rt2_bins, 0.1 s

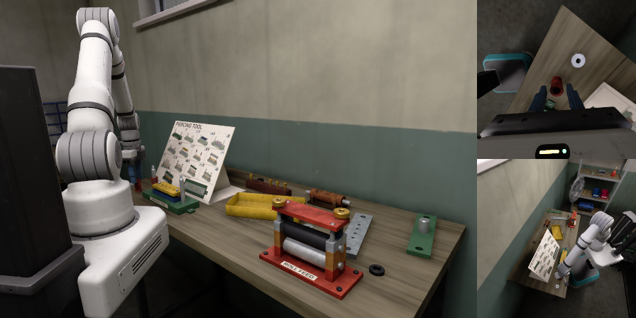R 513 181 55, -1 -1 -100, 100 5 -1, 39. Base. Camera -494 -453 402, 95 20 -25, 20 -98 -5

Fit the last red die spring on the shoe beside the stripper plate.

0 128 128 126 128 128 128 165 128 128 128
